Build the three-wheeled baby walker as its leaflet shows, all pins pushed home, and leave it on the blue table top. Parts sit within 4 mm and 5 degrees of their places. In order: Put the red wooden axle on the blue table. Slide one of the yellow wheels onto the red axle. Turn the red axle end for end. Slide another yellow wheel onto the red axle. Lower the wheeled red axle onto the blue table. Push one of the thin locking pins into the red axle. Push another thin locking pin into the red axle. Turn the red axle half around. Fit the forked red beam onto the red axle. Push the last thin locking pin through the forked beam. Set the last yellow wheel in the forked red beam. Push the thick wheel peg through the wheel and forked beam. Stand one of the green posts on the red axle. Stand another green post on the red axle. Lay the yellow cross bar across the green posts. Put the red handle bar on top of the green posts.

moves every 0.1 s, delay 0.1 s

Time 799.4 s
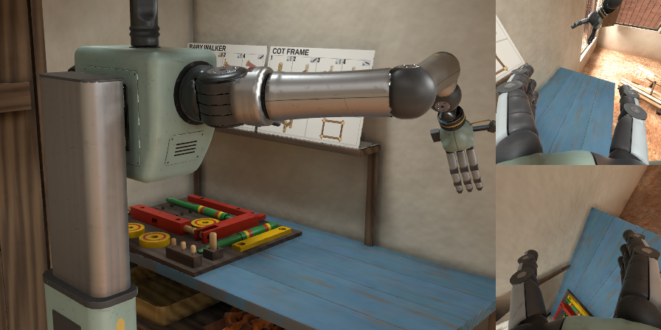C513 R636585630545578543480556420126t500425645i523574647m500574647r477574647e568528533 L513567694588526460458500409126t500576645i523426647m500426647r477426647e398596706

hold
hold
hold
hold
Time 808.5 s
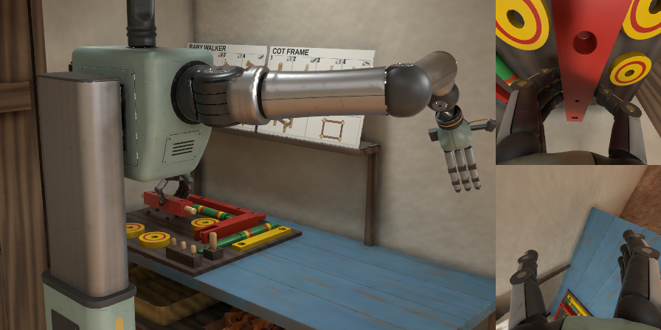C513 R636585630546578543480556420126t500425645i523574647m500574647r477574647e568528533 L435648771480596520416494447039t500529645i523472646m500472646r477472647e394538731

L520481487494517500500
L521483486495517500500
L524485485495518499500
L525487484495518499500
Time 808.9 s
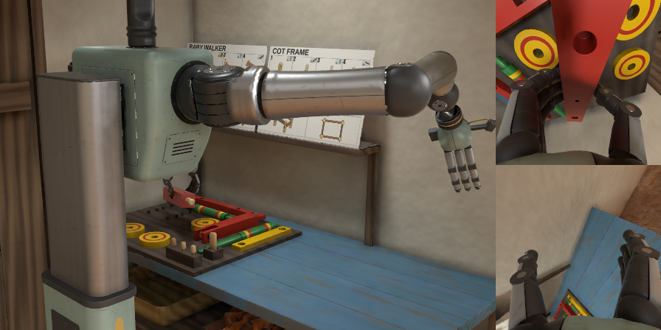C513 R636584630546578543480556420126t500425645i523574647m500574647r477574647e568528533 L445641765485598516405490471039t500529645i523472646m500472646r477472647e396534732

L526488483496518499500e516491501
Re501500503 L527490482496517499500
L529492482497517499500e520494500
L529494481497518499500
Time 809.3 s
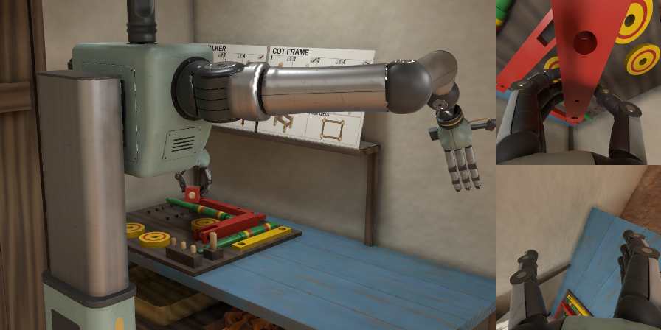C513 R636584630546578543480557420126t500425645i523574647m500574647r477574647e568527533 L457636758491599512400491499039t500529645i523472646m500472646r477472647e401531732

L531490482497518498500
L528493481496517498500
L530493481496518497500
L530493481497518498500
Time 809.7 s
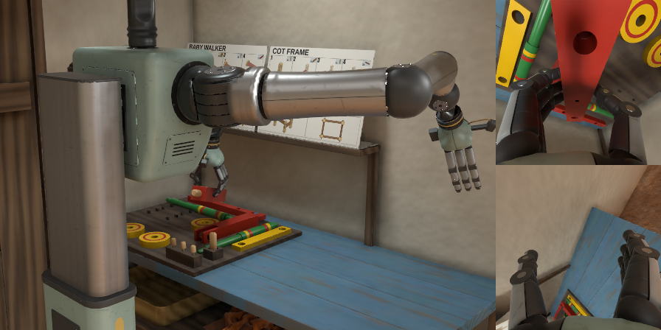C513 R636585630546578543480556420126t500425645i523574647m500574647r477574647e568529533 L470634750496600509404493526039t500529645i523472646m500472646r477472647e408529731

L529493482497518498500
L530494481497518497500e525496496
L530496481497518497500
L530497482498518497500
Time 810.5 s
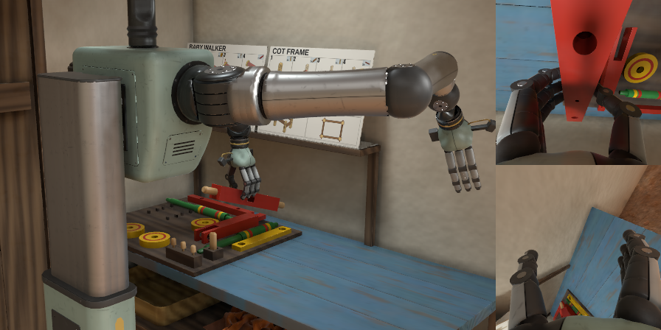C513 R636585630546578543480556420126t500425645i523574647m500574647r477574647e568529533 L497632733505600500432504573039t500529645i523472646m500472646r477472647e426528728

L529503481500518495500e525502491
L529503482500517495500e522502492
L530503482499518495500e523505491
L529504482499518495500e523506490
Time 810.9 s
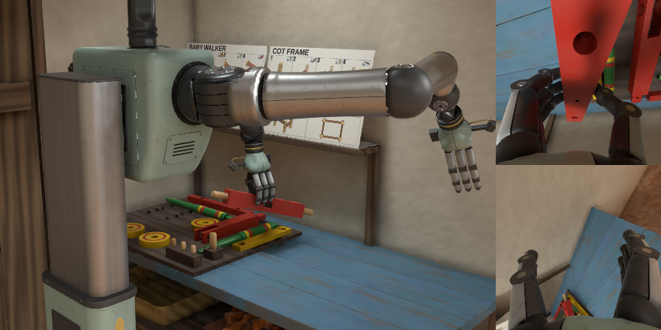C513 R636585630546578543480556420126t500425645i523574647m500574647r477574647e568529533 L511634724511599497455508589039t500529645i523472646m500472646r477472647e436529725

Re501500504 L528504483500517495500e524505489
L528504482500518495500e524504488
L527505483500518495500
L525508484500517495500
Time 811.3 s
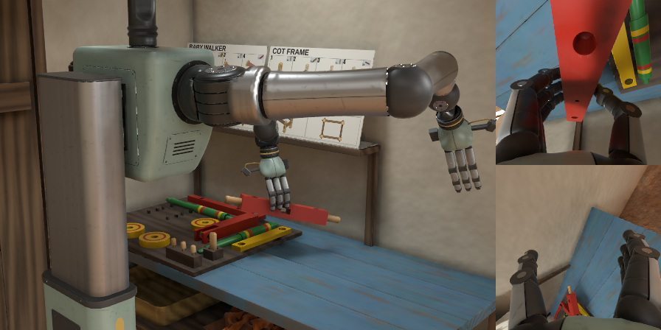C513 R636585630546578543480556420126t500425645i523574647m500574647r477574647e568528533 L525637716516598492482511598039t500529645i523472646m500472646r477472647e446531720

L524509484501517494500
L523511485501518494500
L521513487501518494500
L520516487501517493500
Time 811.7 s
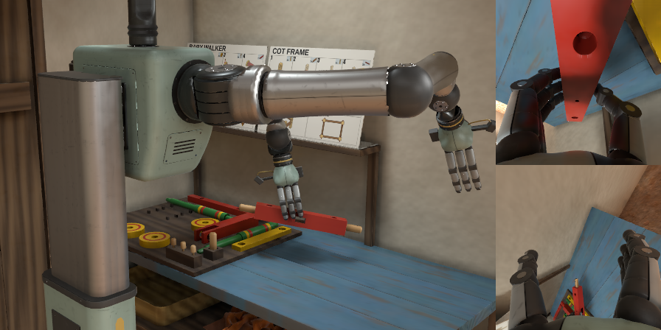C513 R636585630546578543480556420126t500425645i523574647m500574647r477574647e568528533 L536642709520597488509511599039t500529645i523472646m500472646r477472647e455535714

L519517488501517493500
L518517489502517493500
L518517488502517493500
L517519488502516493500
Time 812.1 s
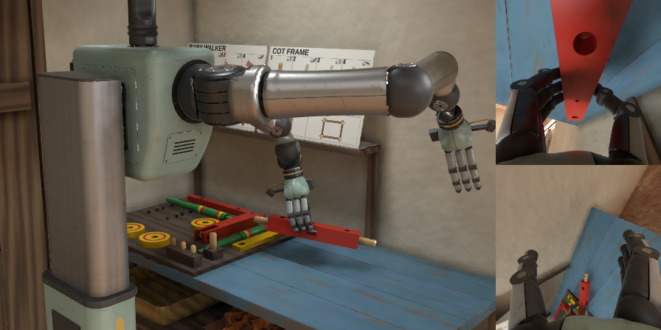C513 R636585630546578543480556420126t500425645i523574647m500574647r477574647e568528533 L545650704525595483536507593039t500529645i523472646m500472646r477472647e461541708

L514520491501513494500
L508521494501509496500
L503519497501505498500
L500515498e505523488
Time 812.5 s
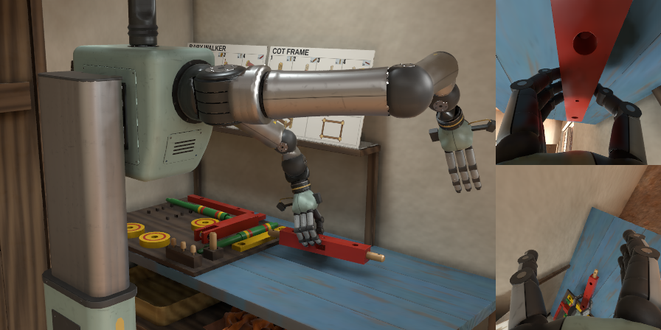C513 R636585630546578543480556420126t500425645i523574647m500574647r477574647e568528533 L552660700528594480554502584039t500529645i523472646m500472646r477472647e467550701

L498507500e502516493
Le502507497
hold
L498498499
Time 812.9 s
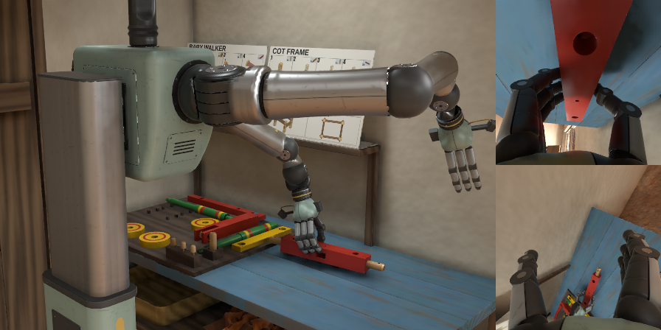C513 R636585630546578543480556420126t500425645i523574647m500574647r477574647e568528533 L552665699528594480556501583039t500529645i523472646m500472646r477472647e467556698

hold
hold
hold
L497497500
hold
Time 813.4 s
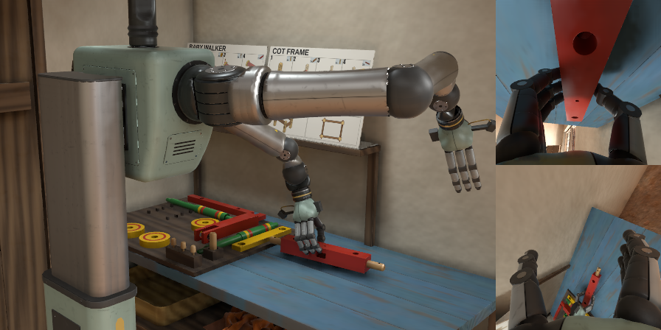C513 R636585630546578543480556420126t500425645i523574647m500574647r477574647e568529533 L552665699528594480556501583039t500529645i523472646m500472646r477472647e467556698

hold
hold
L498499499
L498500499499500499500
L498501500
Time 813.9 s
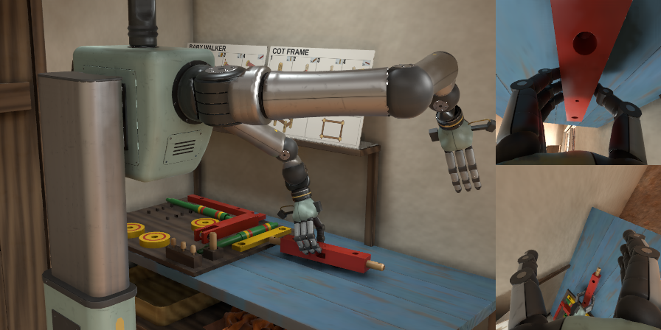C513 R636585630546578543480556420126t500425645i523574647m500574647r477574647e568529533 L552665699528594480556501583039t500529645i523472646m500472646r477472647e467556699

L498502500
L498503499499500499500
L498504500
L497504500
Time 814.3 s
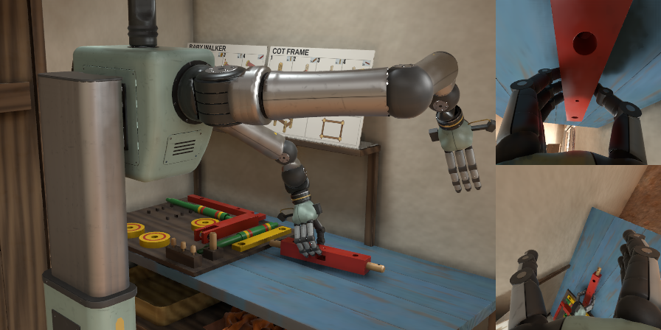C513 R636585630546578543480556420126t500425645i523574647m500574647r477574647e568529533 L552667699529593478556502583039t500529645i523472646m500472646r477472647e467558698

L497503500500500499500
L498503500500500498500
L498503500
L498502499499500499500
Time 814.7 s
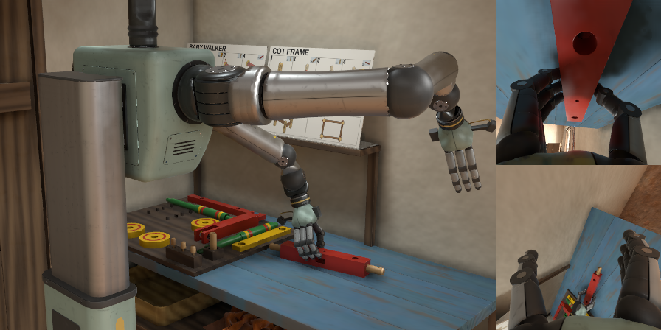C513 R636585630546578543480556420126t500425645i523574647m500574647r477574647e568529533 L552670699530593478556501583039t500529645i523472646m500472646r477472647e467560697

L498497499
L498497499500500500500
hold
hold
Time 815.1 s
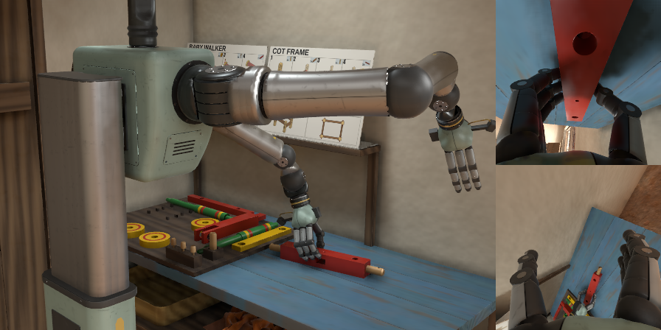C513 R636585630546578543480556420126t500425645i523574647m500574647r477574647e568529533 L552670699530593478556502583039t500529645i523472646m500472646r477472647e467560697

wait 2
L498499500t500478492i500513497m500513497r500514496
Lt500490497i500506499m500506499r500506499
Lt500501500i500500501m500500501r500499500
Li500499500m500499500
Lr500499500
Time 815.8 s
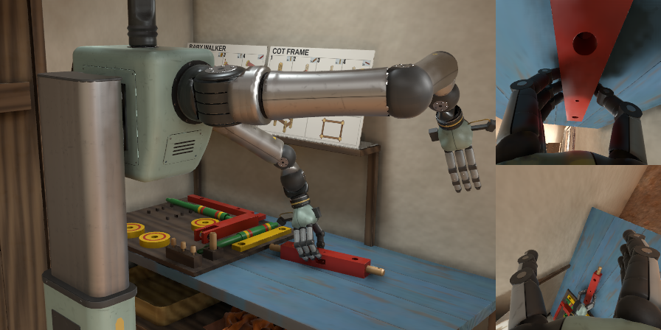C513 R636585630546578543480556420126t500425645i523574647m500574647r477574647e568529533 L552670699530593478556501583041t500530645i523471647m500471647r477471647e467560697

Lt500501500i500499499m500499499
Lt500502500i500498500m500498500r500498500
Lt500506500i500494500m500494500r500495500
Lt500509500i500491500m500492500r500491499
Li500493500r500493500
hold
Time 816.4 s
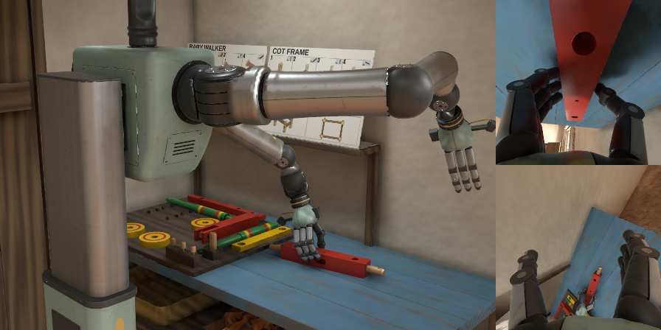C513 R636585630546578543480556420126t500425645i523574647m500574647r477574647e568529533 L552670699531593478556501583052t500535645i523465647m500465647r477466647e467560697

Li500499500
hold
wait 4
L497491500
L495480501
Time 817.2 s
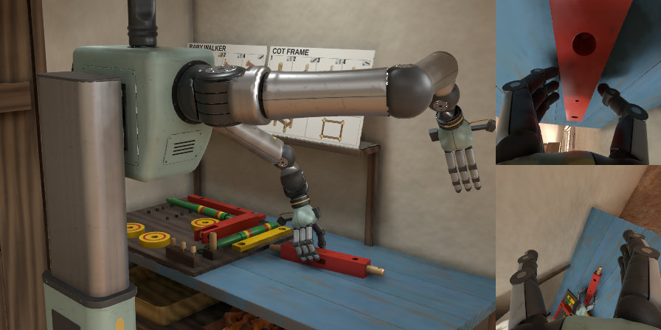C513 R636585630546578543480556420126t500425645i523574647m500574647r477574647e568529533 L552670699531593478556502583061t500540645i523462647m500462647r477461647e467561697

L493473503
L493470503
L494475502
L496482501
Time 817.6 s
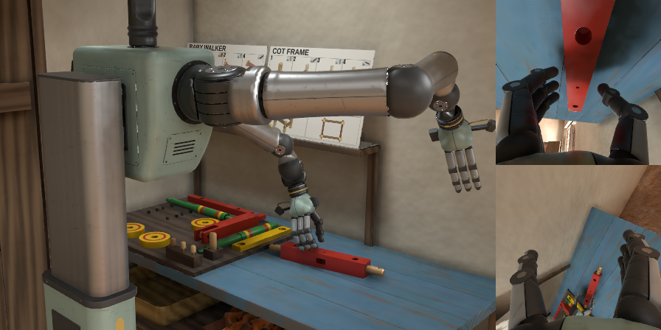C513 R636585630546578543480556420126t500425645i523574647m500574647r477574647e568529533 L550660700531593478556501583061t500540645i523462647m500462647r477461647e463552704

L497491500
L498496501
hold
hold
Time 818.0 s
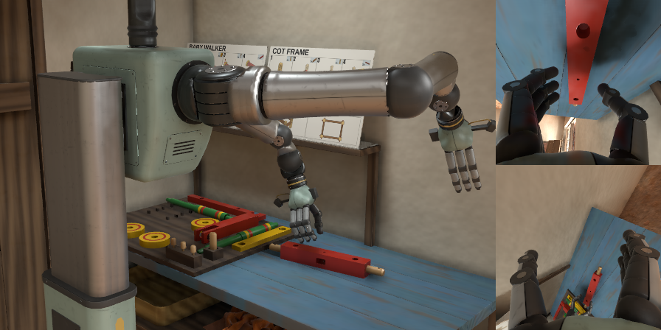C513 R636585630546578543480556420126t500425645i523574647m500574647r477574647e568529533 L550655701531593478556501583061t500540645i523462647m500462647r477461647e462549707

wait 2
Lt500501500i500499500m500499500r500499500
Lt500507502i500493502m500493502r500486501
Lt500519503i500484502m500484502r500469500
Lt500529501i500473501m500473501r500455493
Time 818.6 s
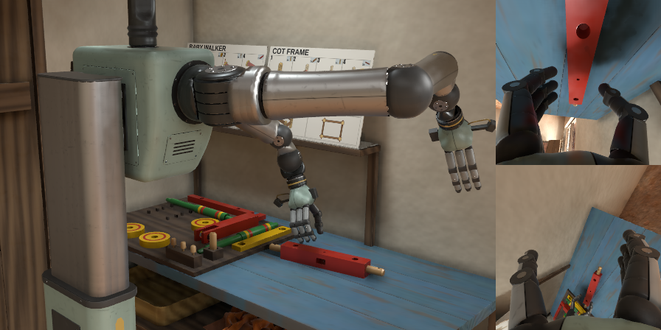C513 R636585630546578543480556420126t500425645i523574647m500574647r477574647e568529533 L550655701531593478556501583068t500544646i523458648m500458648r477454648e462549707

Lt500527499i500473499m500473499r500456486
Lt500517498i500483498m500483498r500467484
Lt500509498i500490498m500490498r500483489
Lt500507498r500490492
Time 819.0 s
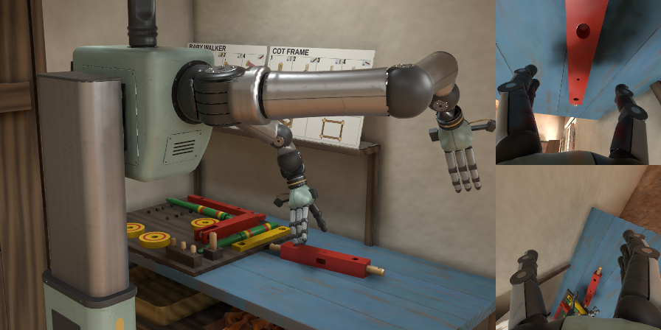C513 R636585630546578543480556420126t500425645i523574647m500574647r477574647e568529533 L550655701531593478556501583123t500571646i523430648m500430648r477404635e462549707

Lt500504498
B500500502
Lt500501500 B500501514
Lt500501500 B501502531
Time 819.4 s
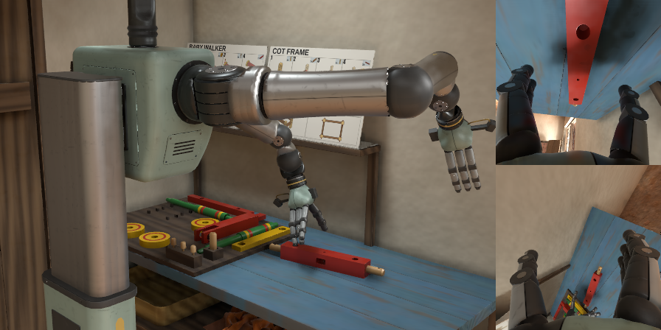C513 R636585631545578544480556420126t500425645i523574647m500574647r477574647e568529533 L549655702531593478555501583126t500575645i523426647m500426647r477398629e461549707

B501503546
B501503554
B502503554
L498498498500500500500 B502503544
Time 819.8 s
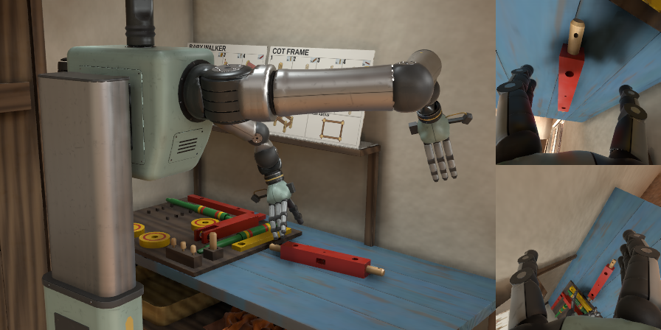C513 R627585662539578550492556418126t500425645i523574647m500574647r477574647e574529552 L531655719534593483543502590126t500576645i523426647m500426647r477398629e446549711

L500498497 B501502527
hold
hold
hold
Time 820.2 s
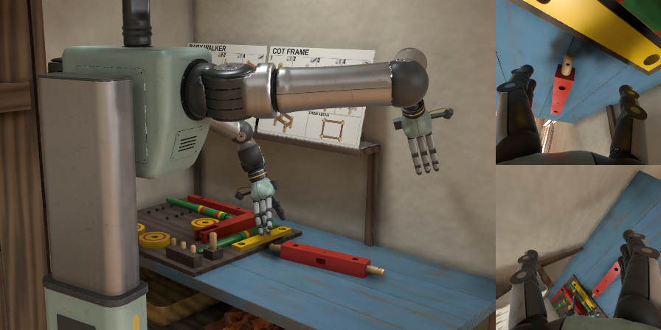C513 R622585675535578552498556417126t500425645i523574647m500574647r477574647e576529565 L522655726535593485537502593126t500576645i523426647m500426647r477397629e435549712

hold
hold
hold
hold
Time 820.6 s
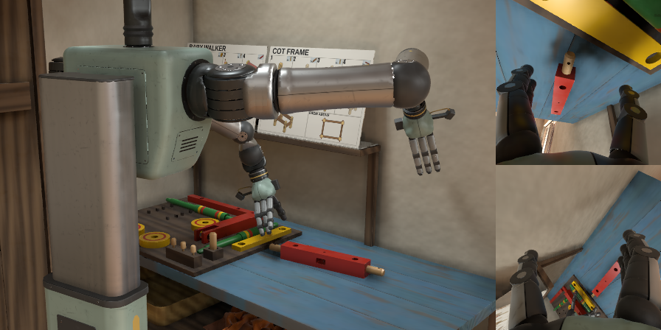C513 R622585675535578552498556417126t500425645i523574647m500574647r477574647e576529565 L523655726534593485537502593126t500576645i523426647m500426647r477397629e436549712

hold
Rt500501500i500499500m500499500r500499500 L495497499500497501500t500499500i500501500m500501500
Rt500504500i500496500m500496500r500496500 L490494501500494502500t500495500i500505500m500505500
Rt500508500i500492500m500492500r500492500 L483491504499490503500
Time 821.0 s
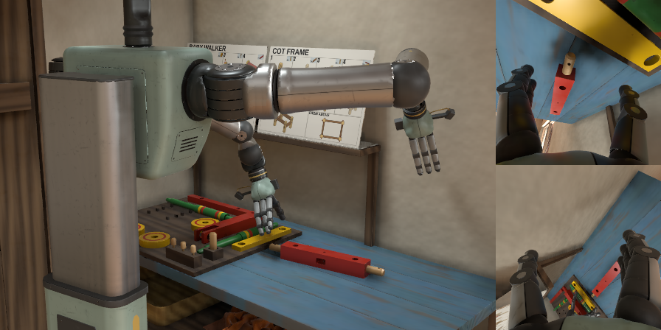C513 R622585675535578552498556417126t500425645i523573647m500573647r477573647e576529565 L521654725534593486534502594126t500575645i523427647m500427647r477397629e435548713

Rt500510500i500490500m500490500r500490500 L477489505499486504500t500495500i500504500m500504500
Rt500510500i500490500m500490500r500490500 L473487505499483505500t500496500i500504500m500504500
Rt500508499i500490499m500490499r500490499 L471487505499482505500t500495502i500504501m500504501r500501501
Rt500507499i500490499m500490499r500490499 L469488505500482505500t500501500i500500499m500500499r500500499
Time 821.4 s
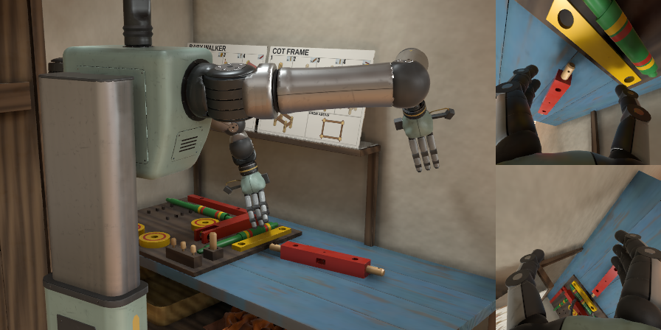C513 R622585675535578552498556417107t500436646i523561647m500561647r477561647e576529565 L512650728530595492512505599118t500569645i523433647m500433647r477397629e427545718

R497499499t500506500i500489500m500489500r500489500 L467489506500482505500t500499500i500500499m500500499r500500499
R487501495499501502500t500507500i500489500m500489500r500489500 L466491507499482504500t500491502i500507502m500507502r500503502
R475504490497502503500t500508500i500489500m500489500r500489500 L464492508500482504500t500500499i500501500m500501500r500499499
R463507486496504505500t500509500i500489500m500489500r500489500 L461493507500482503500t500501499i500499500m500499500r500499500e475493507
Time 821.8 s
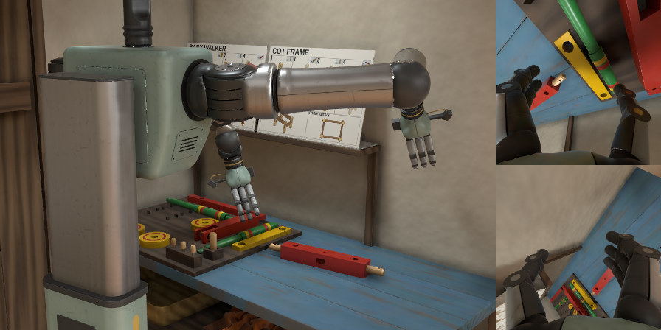C513 R619586673534579551495555417087t500443645i523547647m500547647r477547647e576529565 L497646732525597500483505599111t500565647i523437648m500437648r477399630e415541722

R456510485495505507500t500509500i500495500m500495500r500495500 L459494508500482503500
R453514487494505507500t500509500i500496500m500496500r500496500 L458495508501482503500m500498499
R453518490494504507500t500510500 L459495509501482503500
R455522495494505507500t500501500i500497500m500497500r500497500 L459496509501482503500
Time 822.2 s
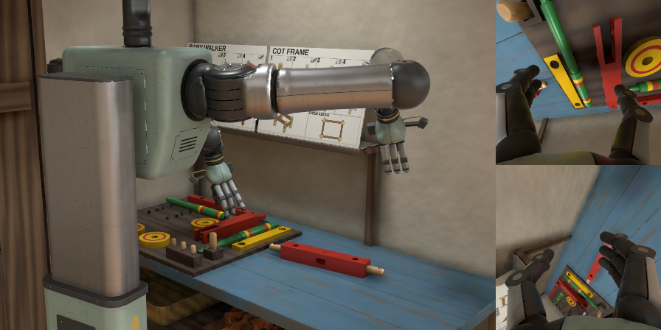C513 R600591668530585543485548414070t500453645i523540646m500540646r477540646e576529563 L480643736520598507457502590115t500567645i523434647m500434647r477397629e401539725

R456526498494505507500t500508499i500493499m500493499r500493499 L459496508501481503500
R456529502494505507500t500501499i500499500m500499500r500499500 L458497508501481502500
R457530505494505507500t500504499e501501534 L458498509502482502500e474498499
R460531508493505507500t500502500 L459499509502482501500e474496498
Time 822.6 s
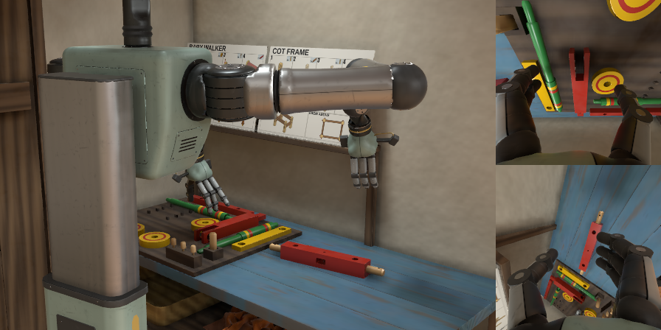C513 R581604668523591533473539412061t500458645i523536646m500536646r477536646e577530571 L462642740513598514433499574116t500568645i523434647m500434646r477398629e388538726

R463533511493505507500 L459500509503482501500
R465536513493506507500i500501500m500501500r500501500 L458502508503482501500
R468536517494506506500 L459502507503482500500
R471536519494506506500 L459503508503482500500
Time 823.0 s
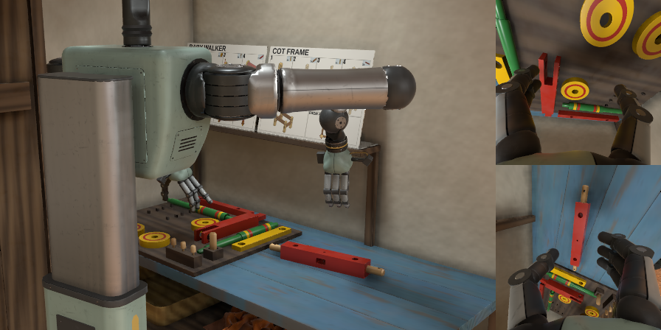C513 R565619674516596522462526411061t500460645i523538646m500538646r477538646e576533588 L444642745508598521415495552116t500568645i523434647m500434646r477398629e375537725

R473537521494506506500 L459503508504481500500
R479537524493506506500 L461503507504482500500
R487537528493505506500 L463504507504482500500e482499494
R494537532493506506500 L465506507504482500500e485501494
